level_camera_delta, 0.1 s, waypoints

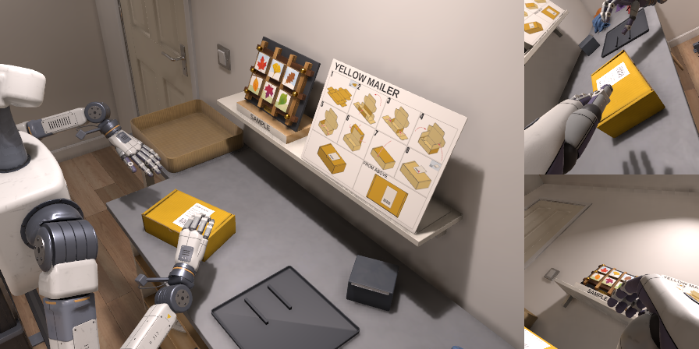R -184 924 1027, 24 34 91, 9 -94 33, 60, tips 15 9 125, 21 84 125, 4 84 125, -13 85 121, -27 87 109. L -435 936 1335, 8 100 -4, -86 9 49, 28, tips 55 -104 75, 27 -141 101, 4 -154 101, -18 -145 98, -40 -123 85. Base. Camera 1899, 0 58 81, 100 1 0

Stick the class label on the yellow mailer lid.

R500500500501499500499t500500500i500499500m500500500r500500500l500500500 L492496510499500501501t500500500i500497496m500500500r500501500l499500499 B500500500
